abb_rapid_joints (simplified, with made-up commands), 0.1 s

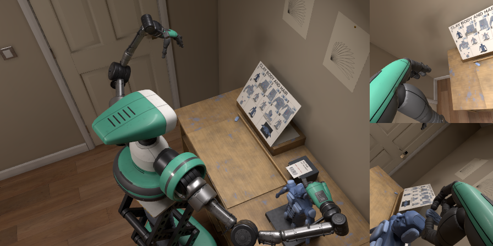R joints 1 70 36 62 133 -104 -88, 367 -550 397, 43 46 -78, 25 77 59, 7, tips 18 31 107, 18 62 108, 7 45 63, -10 43 56, -22 42 51. L joints 106 57 -46 96 79 -115 32, 432 305 629, 0 0 -100, -100 0 0, 96, tips 15 12 123, 21 -106 124, 4 -106 125, -13 -107 122, -28 -104 102. Torso joints 331. Base. Camera -402 -818 1633, 41 54 -74, 73 -67 -9
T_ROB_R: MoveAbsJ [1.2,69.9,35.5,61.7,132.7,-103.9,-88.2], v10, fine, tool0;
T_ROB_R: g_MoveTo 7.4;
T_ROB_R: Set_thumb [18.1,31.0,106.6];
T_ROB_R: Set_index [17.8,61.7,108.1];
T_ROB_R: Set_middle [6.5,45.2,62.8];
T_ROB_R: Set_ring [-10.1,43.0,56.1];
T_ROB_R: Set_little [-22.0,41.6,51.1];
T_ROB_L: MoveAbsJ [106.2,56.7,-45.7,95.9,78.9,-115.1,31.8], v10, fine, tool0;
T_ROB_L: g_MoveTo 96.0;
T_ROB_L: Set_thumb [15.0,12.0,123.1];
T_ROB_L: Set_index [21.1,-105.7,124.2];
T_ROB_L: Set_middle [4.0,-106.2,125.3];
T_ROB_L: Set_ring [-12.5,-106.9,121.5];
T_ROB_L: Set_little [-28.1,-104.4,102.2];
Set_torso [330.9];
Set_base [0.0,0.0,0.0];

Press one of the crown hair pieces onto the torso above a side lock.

T_ROB_R: MoveAbsJ [1.3,69.2,34.6,62.0,131.6,-102.7,-89.5], v100, fine, tool0;
T_ROB_R: g_MoveTo 0.0;
T_ROB_R: Set_thumb [17.9,35.5,104.1];
T_ROB_R: Set_index [19.0,55.2,104.5];
T_ROB_R: Set_middle [6.5,45.2,62.7];
T_ROB_R: Set_ring [-10.4,42.9,56.2];
T_ROB_R: Set_little [-21.2,41.6,51.6];
T_ROB_L: MoveAbsJ [106.2,56.7,-45.7,95.9,78.9,-115.2,31.8], v10, fine, tool0;
Set_base [0.1,0.0,0.0];
